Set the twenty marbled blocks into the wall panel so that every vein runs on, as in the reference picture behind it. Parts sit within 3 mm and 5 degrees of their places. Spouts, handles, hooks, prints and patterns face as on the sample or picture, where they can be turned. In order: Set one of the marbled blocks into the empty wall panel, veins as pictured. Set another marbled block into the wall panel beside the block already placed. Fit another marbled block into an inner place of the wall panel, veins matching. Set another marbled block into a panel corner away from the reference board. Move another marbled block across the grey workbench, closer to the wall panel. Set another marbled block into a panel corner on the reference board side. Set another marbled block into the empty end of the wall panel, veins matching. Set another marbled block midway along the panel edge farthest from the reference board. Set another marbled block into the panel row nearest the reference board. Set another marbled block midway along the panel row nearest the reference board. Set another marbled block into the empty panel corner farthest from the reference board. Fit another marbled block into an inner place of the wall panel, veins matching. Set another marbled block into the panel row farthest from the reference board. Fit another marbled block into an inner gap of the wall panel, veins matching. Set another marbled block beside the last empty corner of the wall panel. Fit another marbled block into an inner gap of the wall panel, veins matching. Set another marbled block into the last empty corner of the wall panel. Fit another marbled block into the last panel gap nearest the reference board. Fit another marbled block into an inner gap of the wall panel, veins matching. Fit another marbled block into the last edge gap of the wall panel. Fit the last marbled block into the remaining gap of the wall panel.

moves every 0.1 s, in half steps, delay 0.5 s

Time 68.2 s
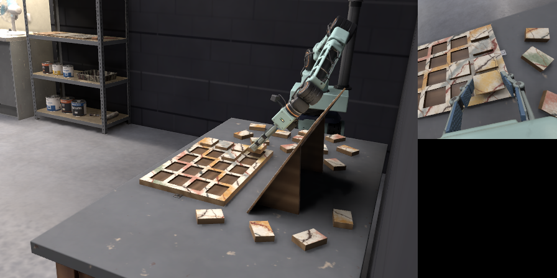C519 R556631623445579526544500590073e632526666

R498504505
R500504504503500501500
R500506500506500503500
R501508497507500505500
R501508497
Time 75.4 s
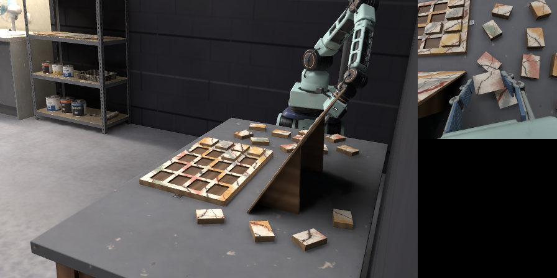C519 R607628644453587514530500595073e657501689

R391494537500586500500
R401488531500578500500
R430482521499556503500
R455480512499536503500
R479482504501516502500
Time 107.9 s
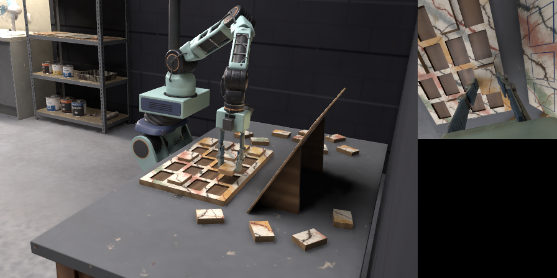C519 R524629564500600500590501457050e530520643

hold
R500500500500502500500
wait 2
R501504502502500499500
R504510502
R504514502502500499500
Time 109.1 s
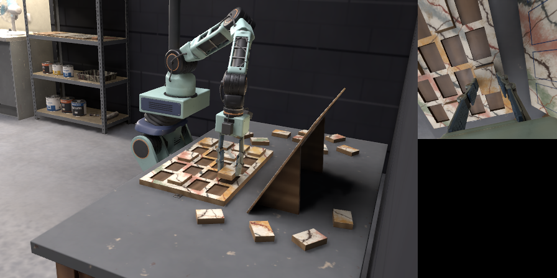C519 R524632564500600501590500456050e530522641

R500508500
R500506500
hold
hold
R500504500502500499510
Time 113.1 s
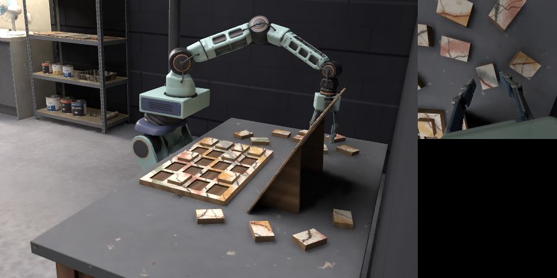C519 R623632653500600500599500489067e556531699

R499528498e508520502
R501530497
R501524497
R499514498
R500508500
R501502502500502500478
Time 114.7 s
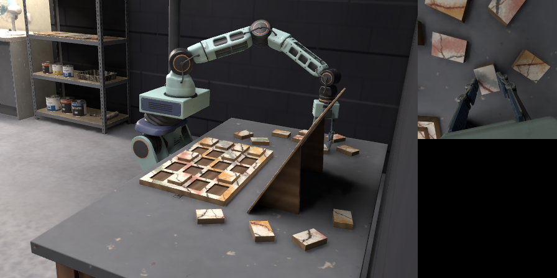C519 R623639652500600500599500488050e558535699

R484422494500496500500
R466428489501488502500
R439444479501470502500
R416460466501450502500e457432498
R398476454501430502500
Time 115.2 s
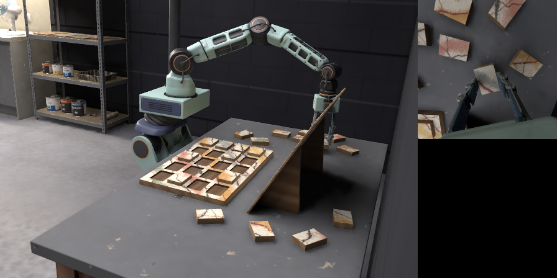C519 R623631652500600500599500488050e557531699

R391488444499414503500
R393496436499408503500
R394498430499404503500
R399500427501404502500
R401500423501404502500
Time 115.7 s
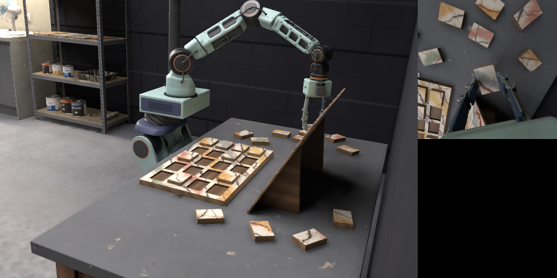C519 R608616646501600500599499517050e548515699

R404500420501404502500e456476440
R403500419499404503500
R406500416499404503500
R409500414501404502500
R411502413500404500500
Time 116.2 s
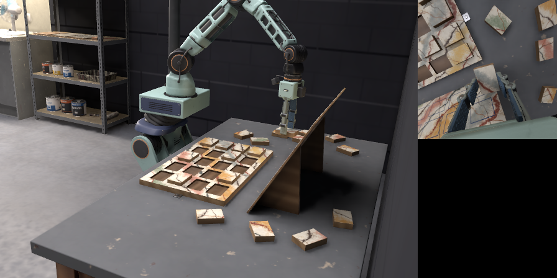C519 R582615630501600500558500582050e533499686

R413506412500404500500
R419518417500410500500e467512438
R427534426500422500500
R447548447498442501500
R467552467498462501500
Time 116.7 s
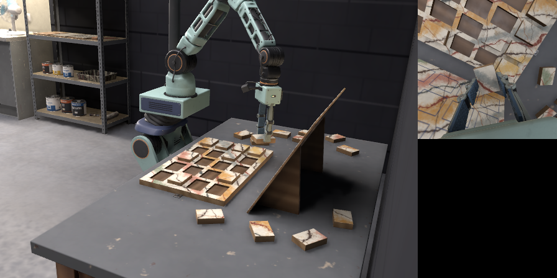C519 R554615605500600501464499593050e520495668

R484548484498480501500
R494538495
R500524500500498500500
R501512502
R500504500
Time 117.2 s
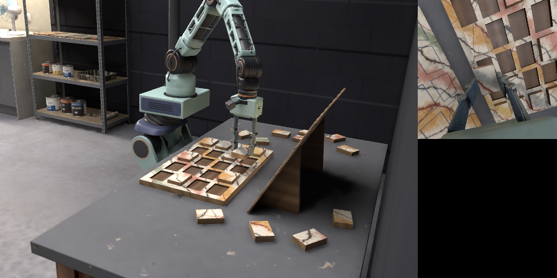C519 R536624586500600500413500549050e512498651

hold
hold
hold
hold
R500504500499500498500
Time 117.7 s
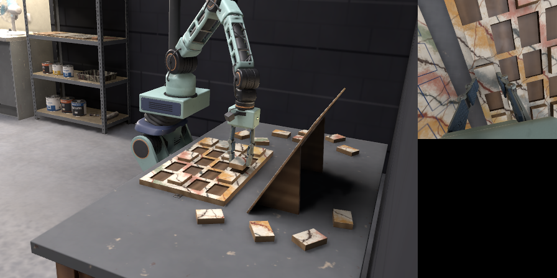C519 R535631585499600500410499543050e512503646

R500508500
R497510499499502498500
R499512498
R500512500
R500512500
R500512500
R500512500
R500508500
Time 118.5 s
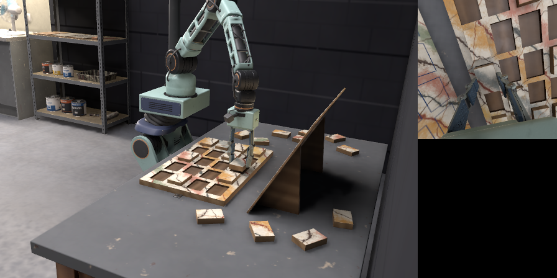C519 R534633585500600500410501544050e512503645

R500506500
hold
hold
R500502500500500500510
R500500500500500500508
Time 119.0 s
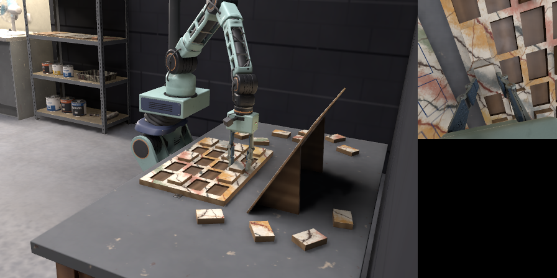C519 R534635585501600499410501544050e513505644

R500496500
R500488500
R500478500
R501468502500500500533
R505466511500498500500
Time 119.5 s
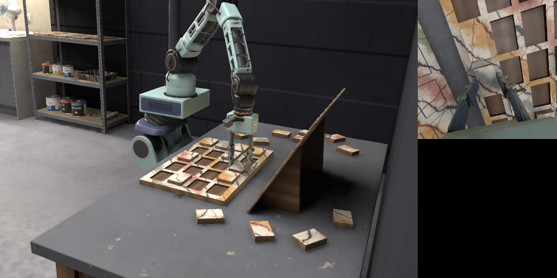C519 R534636585501600500410501544050e513505643

R508468526500494500500
R517476554500490500500
R528482583500486500500e504466555
R539490609501482502500
R544494625501478502500
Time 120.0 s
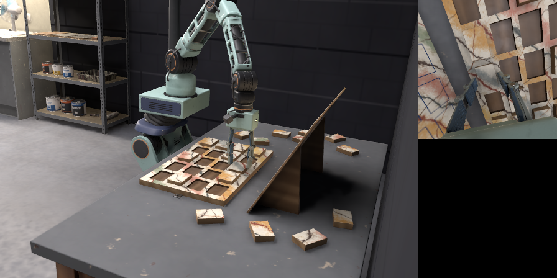C519 R534632585501600500410501544058e511503645

R545498632501478502500
R544500635500478500500
R546502634500478500500
R546504634503476501500
R545508632503476501500
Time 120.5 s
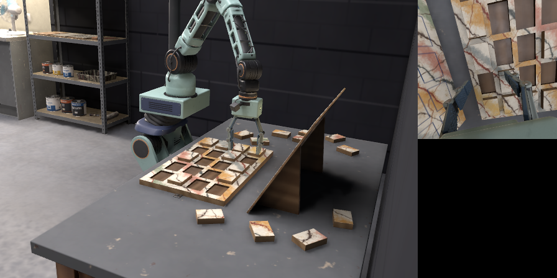C519 R539626599501600499407501536091e511494657

R545514632503478501500e517496554
R542518617501480502500
R534522598501484502500
R523520565502488499500
R512516535
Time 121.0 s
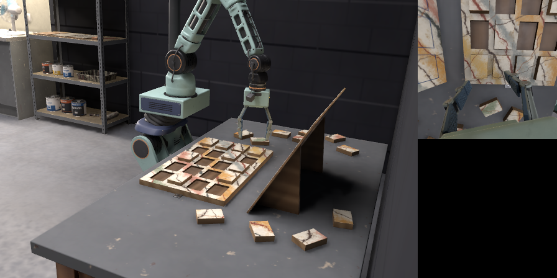C519 R552626638500600499401501513091e511487674

R505510514
R502506503
hold
hold
hold
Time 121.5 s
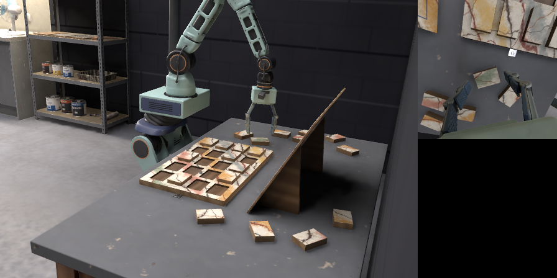C519 R561631667500600499400500497091e517488686

R499508498500498500500
R498518497
R497528495
R499532496502500499500
R501526497
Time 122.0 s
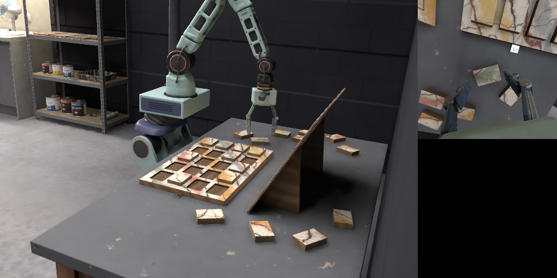C519 R562633669500600500400500496091e518489686

R499516498
R500506500
R500502500500500500477
hold
hold
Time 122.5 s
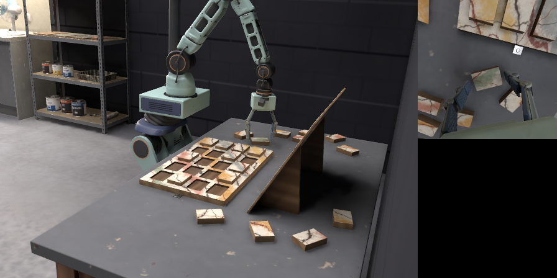C519 R561638668500600500400500495091e522492683

hold
hold
hold
hold
hold
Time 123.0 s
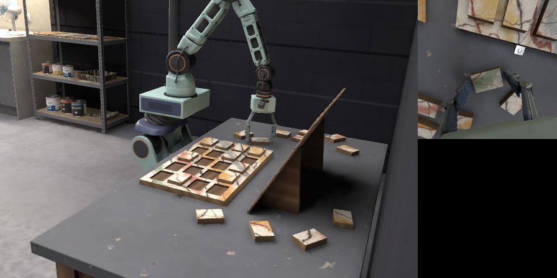C519 R562640668500600501400500495091e523493682

hold
R500492500
R500482500
R499464498
R498450497
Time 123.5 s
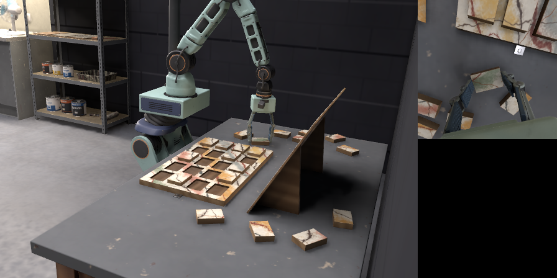C519 R562640668500600501400500495073e523493682

R488446486500508500500
R474450472500518500500
R452462448501530502500
R432472426499542503500
R416484410498552501500
R409494403498558501500e472492480
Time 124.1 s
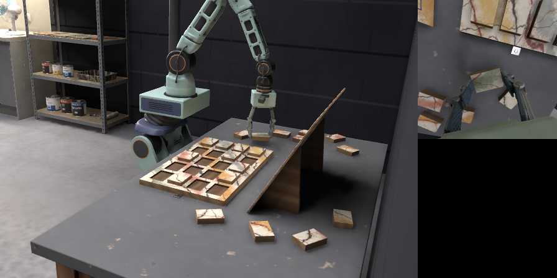C519 R561633667501600501400501495073e518489684

R405498400500558500500e483498475
R405500400498558501500e487502470
R405500400499560503500
R406500399499558503500
R405502398498558501500
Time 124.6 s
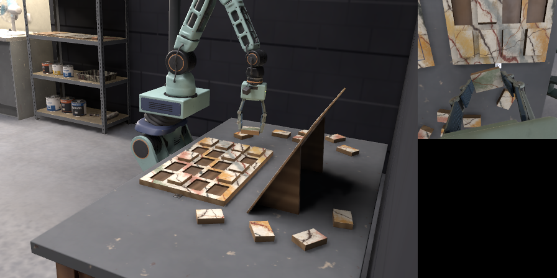C519 R547624651500600500404500527073e505483682

R406500399497558502500
R405500398497560502500
R406500399498560501500
R406500399498560501500e505532436
R408500401498558501500e505538433
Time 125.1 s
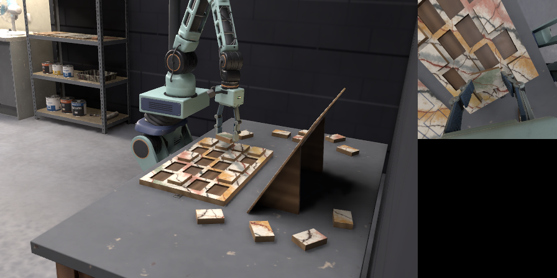C519 R524623627501600501429500570073e501484672

R408502401498558501500
R408504401498558501500
R415510408498552501500
R423516420498546501500
R445524441498534501500
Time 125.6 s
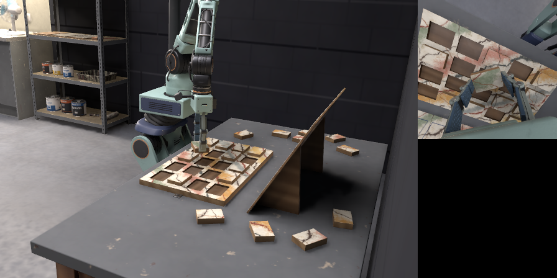C519 R496623596501600501483499599073e500490656

R465526463497522502500
R485524481497512502500
R495518493
R500512500
R501506502
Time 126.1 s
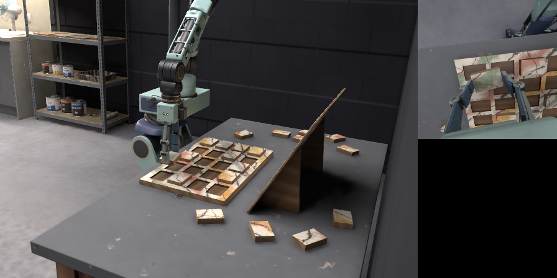C519 R473625571501600501533499594073e497504636

hold
hold
hold
hold
hold
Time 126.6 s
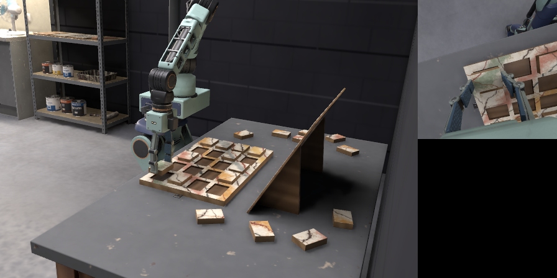C519 R468631565500600500544500590073e496509630

R502504499501500497500
R503510498e503510493
R503514498
R503516498
R500514500
R500514500
R500512500
R500512500
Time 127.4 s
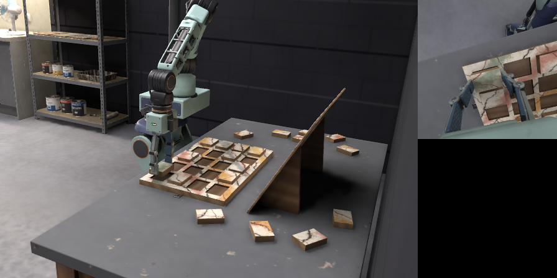C519 R468632565501600500544500590073e496510629

R500508500
R500504500
R500504500
hold
hold
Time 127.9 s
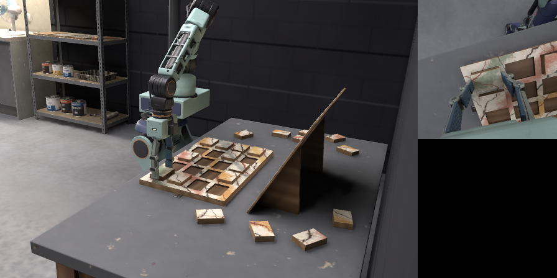C519 R468636565501600500544500590073e496512628

R500502500500500500510
R500502500500500500508
R500496500
R500486500
R500466500
R501450502500500500509
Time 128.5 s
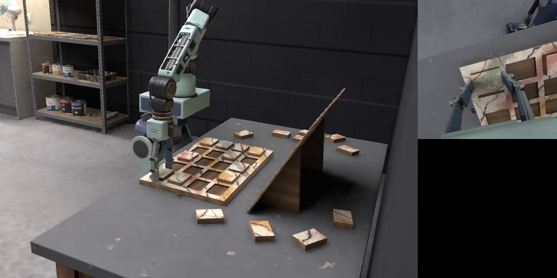C519 R468637565501600500544500590074e496513627

R507446510
R513452523500502500500
R526462545500506500500
R544472571503508501500
R559484593501510502500e534452574
